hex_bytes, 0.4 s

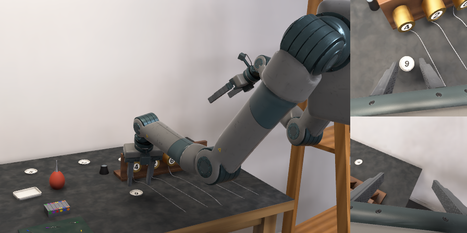R 217 499 2010, -57 64 51, 66 0 75, 128. L -99 717 1597, -10 93 36, 96 0 28, 56. Camera 1572, 1 28 96, 100 -4 0

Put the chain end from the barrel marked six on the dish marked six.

7FF8037FD80080080000064ABF767F7A77E88BBADB
